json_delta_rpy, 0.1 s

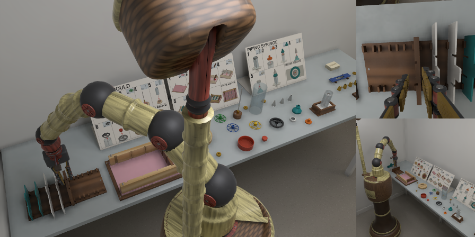R 693 163 117, -1 -2 -100, 43 90 -2, 25. Base. Camera -242 515 1317, 46 -55 -69, -77 -64 0

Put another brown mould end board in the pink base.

{"arm": {"position": {"x": 0.5, "y": 0.2, "z": -1.0}}}
